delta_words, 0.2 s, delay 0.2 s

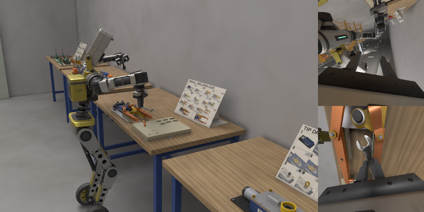R -139 707 2229, 0 100 0, 69 0 73, 18. L -293 420 2529, 20 6 -98, 89 -43 16, 56. Base. Camera 1664, 0 30 95, 100 0 0

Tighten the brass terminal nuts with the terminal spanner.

R right 28 down 6 away 7 cw 14 close 17 L right 0 B500500500
